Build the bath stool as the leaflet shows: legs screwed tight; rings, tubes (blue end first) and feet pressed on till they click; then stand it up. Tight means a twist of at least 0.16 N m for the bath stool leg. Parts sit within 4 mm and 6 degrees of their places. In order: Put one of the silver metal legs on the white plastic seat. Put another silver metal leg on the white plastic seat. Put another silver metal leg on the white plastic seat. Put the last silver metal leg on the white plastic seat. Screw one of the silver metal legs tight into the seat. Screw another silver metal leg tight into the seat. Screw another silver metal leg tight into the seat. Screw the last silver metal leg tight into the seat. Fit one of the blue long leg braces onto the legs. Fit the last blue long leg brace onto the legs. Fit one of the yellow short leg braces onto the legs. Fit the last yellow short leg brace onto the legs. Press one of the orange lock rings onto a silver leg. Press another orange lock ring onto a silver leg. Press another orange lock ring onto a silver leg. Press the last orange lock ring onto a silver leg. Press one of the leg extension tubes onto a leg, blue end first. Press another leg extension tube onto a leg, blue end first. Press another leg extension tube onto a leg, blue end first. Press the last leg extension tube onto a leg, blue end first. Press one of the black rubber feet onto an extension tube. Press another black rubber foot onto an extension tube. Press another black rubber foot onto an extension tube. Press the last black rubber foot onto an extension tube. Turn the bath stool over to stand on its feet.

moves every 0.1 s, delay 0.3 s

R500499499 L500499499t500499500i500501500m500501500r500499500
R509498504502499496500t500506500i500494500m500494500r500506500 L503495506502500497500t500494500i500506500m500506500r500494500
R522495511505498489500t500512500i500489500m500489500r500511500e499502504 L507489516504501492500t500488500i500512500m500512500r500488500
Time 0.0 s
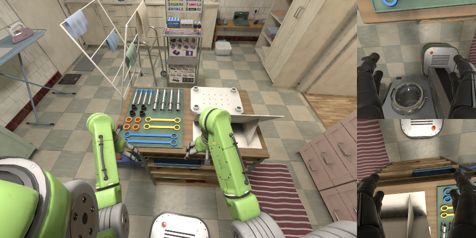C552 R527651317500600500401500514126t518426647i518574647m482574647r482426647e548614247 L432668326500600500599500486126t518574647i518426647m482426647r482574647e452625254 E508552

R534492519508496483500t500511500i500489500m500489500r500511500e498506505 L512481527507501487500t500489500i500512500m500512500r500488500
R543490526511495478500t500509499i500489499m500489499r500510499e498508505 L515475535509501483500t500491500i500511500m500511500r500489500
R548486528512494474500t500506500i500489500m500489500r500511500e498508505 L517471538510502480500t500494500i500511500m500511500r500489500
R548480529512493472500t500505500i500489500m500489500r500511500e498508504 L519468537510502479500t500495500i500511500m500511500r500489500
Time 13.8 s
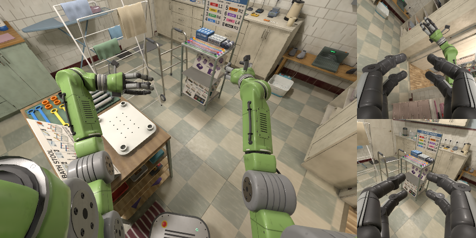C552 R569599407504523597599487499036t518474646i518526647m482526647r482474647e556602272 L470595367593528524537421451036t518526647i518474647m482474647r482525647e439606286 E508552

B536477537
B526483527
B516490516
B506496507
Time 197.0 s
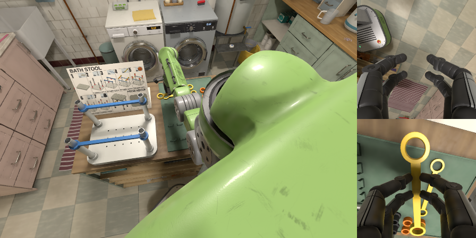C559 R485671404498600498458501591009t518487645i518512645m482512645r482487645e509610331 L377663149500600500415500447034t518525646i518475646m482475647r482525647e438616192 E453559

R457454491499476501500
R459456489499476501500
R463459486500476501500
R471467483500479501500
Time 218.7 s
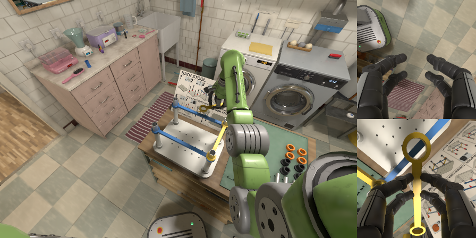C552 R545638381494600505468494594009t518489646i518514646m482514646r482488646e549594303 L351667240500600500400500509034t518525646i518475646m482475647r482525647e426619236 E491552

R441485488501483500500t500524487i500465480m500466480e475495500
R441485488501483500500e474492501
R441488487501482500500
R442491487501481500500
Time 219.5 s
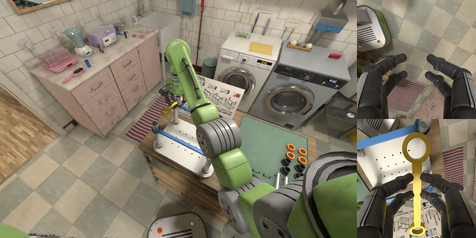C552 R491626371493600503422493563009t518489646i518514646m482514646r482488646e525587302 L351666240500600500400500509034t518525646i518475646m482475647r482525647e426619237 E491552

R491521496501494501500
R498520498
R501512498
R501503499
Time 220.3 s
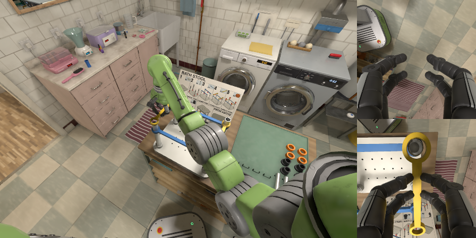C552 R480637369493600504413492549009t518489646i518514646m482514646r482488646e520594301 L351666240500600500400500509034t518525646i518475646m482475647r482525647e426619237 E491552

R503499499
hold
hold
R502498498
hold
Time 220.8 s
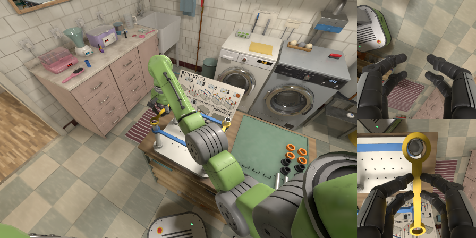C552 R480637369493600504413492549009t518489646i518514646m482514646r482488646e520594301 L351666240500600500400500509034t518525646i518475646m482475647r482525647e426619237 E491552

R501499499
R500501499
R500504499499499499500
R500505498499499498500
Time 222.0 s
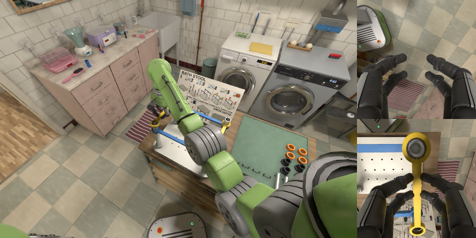C552 R480641369495600502413494548009t518489646i518514646m482514646r482488646e520596301 L351666240500600500400500509034t518525646i518475646m482475647r482525647e426619237 E491552

hold
R502507499
R502515499
R501518499
R501515499
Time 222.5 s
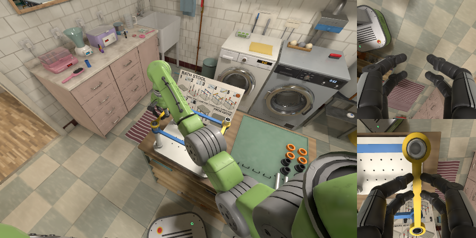C552 R480642369495600502413494548009t518489646i518514646m482514646r482488646e520597301 L351666240500600500400500509034t518525646i518475646m482475647r482525647e426619237 E491552

R501508499
hold
hold
Rt500518492i500473487m500474487r500524488
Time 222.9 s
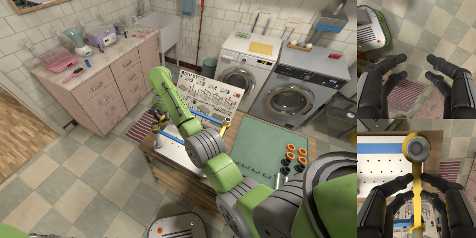C552 R480650369495600502413494548009t518489646i518514646m482514646r482488646e520601300 L351666240500600500400500509034t518525646i518475646m482475647r482525647e426619236 E491552

Rt500506498i500490497m500491497r500509497
Rt500499500i500501500m500501500r500499500
Rm500501500
Rt500499499i500502499m500501499r500499499
Rt500498499m500502499r500499499
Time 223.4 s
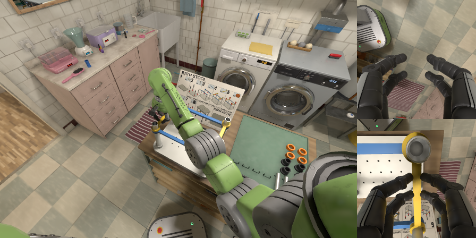C552 R480650369495600503413494548010t518488646i518514646m482514646r482488646e520601300 L351666240500600500400500509034t518525646i518475646m482475647r482525647e426619237 E491552

Rt500497500i500503500m500503500r500497500
Rt500497500m500503500r500497500
R501497499m500501500
R501484499t500498500r500498500
R502469499500501500500t500496501i500502501m500503501r500496501
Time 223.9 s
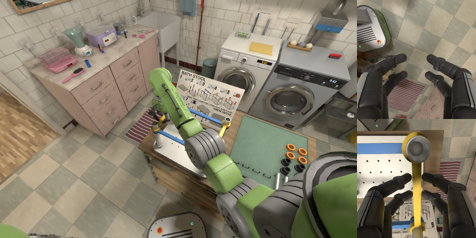C552 R480650369495600503413494548018t518484646i518518646m482518646r482484646e520601300 L351666240500600500400500509034t518525646i518475646m482475647r482525647e426619237 E491552

R505461499500504500500t500490501i500508501m500508501r500490501
R509461500500509501500t500486501i500513501m500514501r500486501
R517469503500520501500t500488500i500512500m500512500r500487500
R528479505501531501500
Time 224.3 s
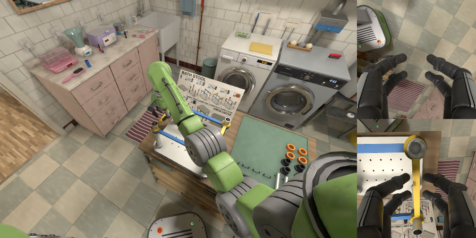C552 R480641369495600503413494549023t518481647i518520646m482520646r482481646e520597301 L351666240500600500400500509034t518525646i518475646m482475647r482525647e426619236 E491552

R540488508501538501500m500504500e517496496
R549496509502542501500i500502500e520503495
R554502511503543501500e522511495 Le499499500
R558506511504543502500e522514494 Le499498500
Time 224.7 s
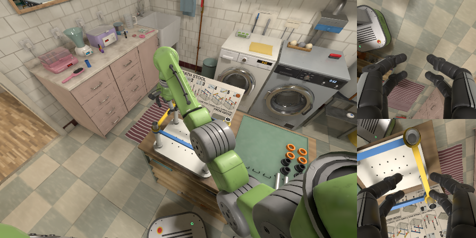C552 R489629371494600506436492576049t518467647i518532647m482532646r482467647e523589300 L351666240500600500400500509034t518525646i518475646m482475647r482525647e427619237 E491552

R559509511505542501500e522513493 Le500498500
R559512511505540501500
R559513510506538501500
R560514509506537501500
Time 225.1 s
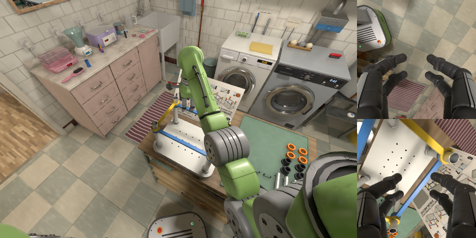C552 R516631377499599514504486599050t518467647i518533647m482533647r482466647e535593297 L351665240500600500400500509034t518525646i518475646m482475647r482525647e426617237 E491552

R559514508507535501500
R559515507507534500500
R559515505508534500500
R558515502509532500500
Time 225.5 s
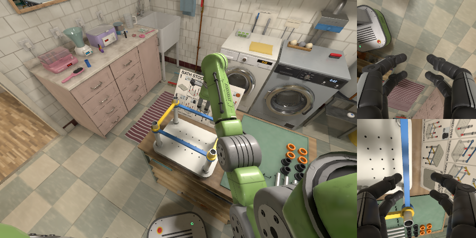C552 R538636381505598520551480584050t518467647i518533647m482533647r482466647e542596295 L351665240500600500400500509034t518525646i518475646m482475647r482525647e426617237 E491552

R553515499508528499500
R547514497507525499500
R542513494507522500500
R540512492507521500500
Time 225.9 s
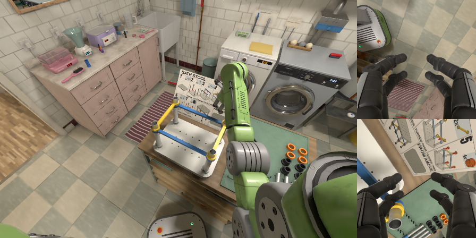C552 R564643383516595526584473547050t518467647i518533647m482533647r482466647e548601292 L350665240500600500400500509034t518525646i518475646m482475647r482525647e426617237 E491552

R545515488508523499500
R551517484509526499500e504507492 Le499504500
R553519480510527499500
R554520477511526498500
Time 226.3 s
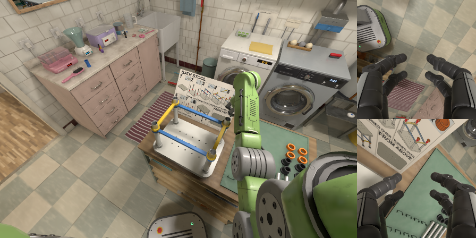C552 R583648381525593528595471512050t518467647i518533647m482533647r482466647e553605289 L350665240500600500400500509034t518525646i518475646m482475647r482525647e426617237 E491552

R553520475511525498500
R552519474511525498500
R552519474511525498500
R551520473511524497500
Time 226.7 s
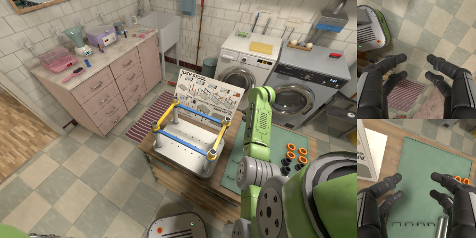C552 R606657372538588529591471470050t518467647i518533647m482533647r482466647e557609282 L350665240500600500400500509034t518525646i518475646m482475647r482525647e426618237 E491552

R551520473512523497500
R551520472512522497500
R551519471512522497500
R550519471513521497500
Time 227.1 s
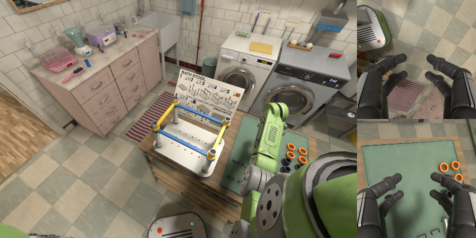C552 R629665361550582527572477435050t518467647i518533647m482533647r482466647e560615277 L350665240500600500400500509034t518525646i518475646m482475647r482525647e426618237 E491552

R548518472513520496500
R544517474511518496500
R536514479509514497500
R526510485506510498500
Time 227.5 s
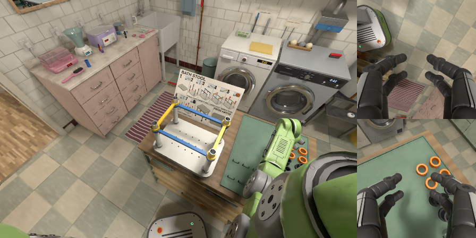C552 R652673348561576523546490412050t518467647i518533647m482533647r482466647e564619274 L350665240500600500400500509034t518525646i518475646m482475647r482525647e426618237 E491552

R513505492503505498500
hold
R500499499
hold
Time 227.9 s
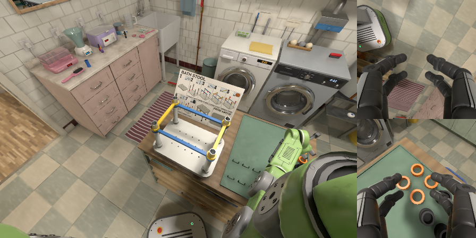C552 R666679340567571520528500404050t518467647i518533647m482533647r482466647e569622274 L350665240500600500400500509034t518525646i518475646m482475647r482525647e425618237 E491552

hold
hold
R499500500
hold
hold
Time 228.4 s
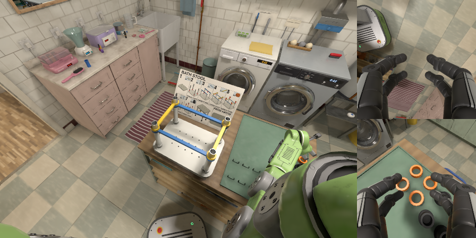C552 R666679340568571520528499404050t518467647i518533647m482533647r482466647e569623274 L350665240500600500400500509034t518525646i518475646m482475647r482525647e426618237 E491552

hold
R499513500501500500500
R499525500
R499529500
R500528500
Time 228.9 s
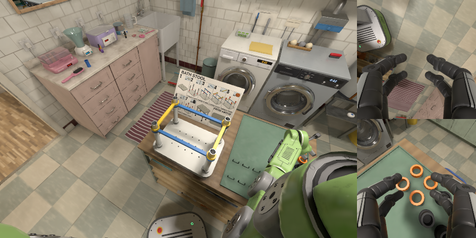C552 R666679340568571520528499404050t518467647i518533647m482533647r482466647e569623274 L350665240500600500400500509034t518525646i518475646m482475647r482525647e426618237 E491552

R500526500
R500521499
R499512498
hold
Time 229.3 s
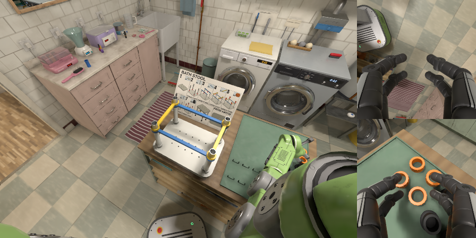C552 R665691341568571520528500404050t518467647i518533647m482533647r482466647e570626276 L350665240500600500400500509034t518525646i518475646m482475647r482525647e425618237 E491552

hold
R500500499t500503500i500497500m500497500r500503500
Rt500505500i500495500m500495500r500505500
Rt500505500i500495500
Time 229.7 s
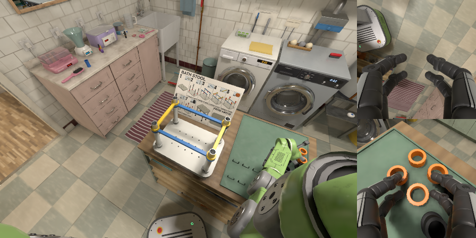C552 R665697341568570520528500404050t518467647i518533647m482533647r482466646e571627276 L350665240500600500400500509034t518525646i518475646m482475647r482525647e425618237 E491552

Rt500504500i500495500m500495500r500505500
Rt500504499i500494499m500495499r500505499
Rt500509498i500487497m500487497r500513497
Rt500501500i500499500m500498500r500501500
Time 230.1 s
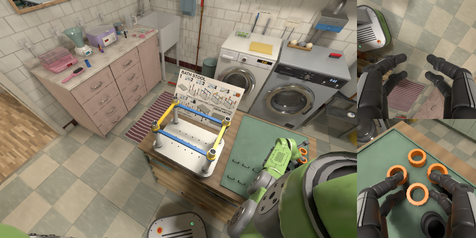C552 R665697341568570520528500404042t518471647i518529647m482530647r482470647e571627277 L350665240500600500400500509034t518525646i518475646m482475647r482525647e426618237 E491552

Rt500498501i500503501r500500501
hold
Rt500498500
hold
